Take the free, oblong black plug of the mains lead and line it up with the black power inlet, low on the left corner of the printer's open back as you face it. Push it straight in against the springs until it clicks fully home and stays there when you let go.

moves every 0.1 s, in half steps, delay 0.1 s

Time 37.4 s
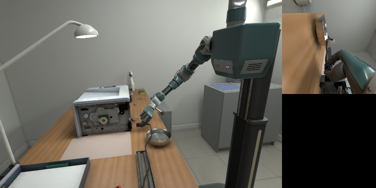C516 R490616476430563468515469406010t516532624i524555626m505559624r490543556l478542551e581545537

hold
R495500503
R487502505501498502500
R479502506501494502500
R476502506501492502500
R478502505503494501500
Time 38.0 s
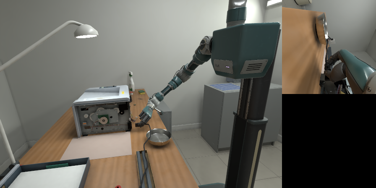C516 R488616477430563467517470406010t516532624i524555626m505559624r490543556l478542551e579546536

R482502500503496501500t502548470i492469481
R488498499
R493498499
hold
hold
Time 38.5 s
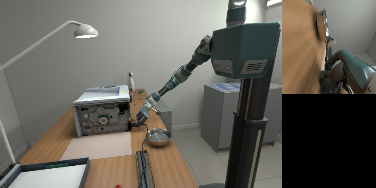C516 R483617477430563466520471406010t515532624i524554626m505560625r490543556l478542551e575546534

hold
hold
R499498498497500499500
R496500497495500498500
R495500498495500498500
